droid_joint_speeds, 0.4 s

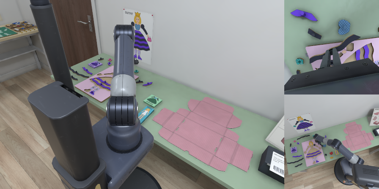R joints -39 65 51 -1 65 -60, 534 379 77, 0 -1 -100, -99 -15 0, 10. Torso joints 493. Base. Camera -304 -357 763, 64 46 -61, 60 -80 2

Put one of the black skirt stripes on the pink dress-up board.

[-0.33, 0.06, -0.13, 0.00, 0.06, -1.08, 1.00, 0.000, 0.000, 0.000, 0.000]
